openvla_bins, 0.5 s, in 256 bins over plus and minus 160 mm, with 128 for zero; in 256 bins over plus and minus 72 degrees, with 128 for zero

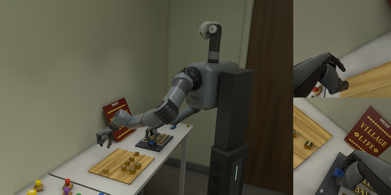R 38 292 1785, 7 97 22, -88 -4 47, 21, tips 16 28 123, 25 65 125, 6 66 124, -13 42 56. L -242 276 1530, -5 96 28, 97 11 -19, 16, tips 16 -24 123, 25 -68 125, 6 -44 75, -13 -40 66. Base. Camera 1613, 2 -96 -27

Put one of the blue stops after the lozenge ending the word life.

130 134 131 128 129 128 17 129 128 128 128 128 128 128 128 128 128 129 127 128 128 128 128 128 128 43 128 128 128 128 128 128 128 128 128 128 128 128 128 128 128
